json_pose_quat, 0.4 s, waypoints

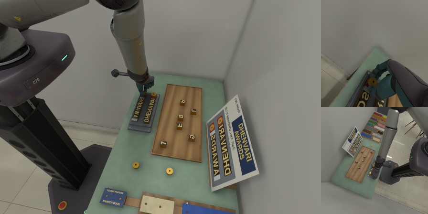R 331 292 50, 1 -1 -100, -12 99 -1, 19, tips 15 29 124, 24 63 125, 6 63 125, -10 41 64, -21 39 58. Base. Camera 546 -294 610, -14 67 -73, 98 22 1
{"arm": {"position": [0.331, 0.292, 0.050], "rotation": [0.003, -0.061, 0.998, -0.004], "gripper": 0.019, "thumb": [0.015, 0.029, 0.124], "index": [0.024, 0.063, 0.125], "middle": [0.006, 0.063, 0.125], "ring": [-0.010, 0.041, 0.064], "little": [-0.021, 0.039, 0.058]}, "base": [0.000, 0.000, 0.000]}

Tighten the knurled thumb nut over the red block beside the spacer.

{"arm": {"position": [0.330, 0.294, 0.052], "rotation": [-0.001, 0.173, 0.985, 0.001], "gripper": 0.004, "thumb": [0.017, 0.048, 0.118], "index": [0.022, 0.053, 0.122], "middle": [0.006, 0.056, 0.121], "ring": [-0.010, 0.041, 0.061], "little": [-0.020, 0.040, 0.054]}, "base": [-0.001, -0.001, 0.000]}
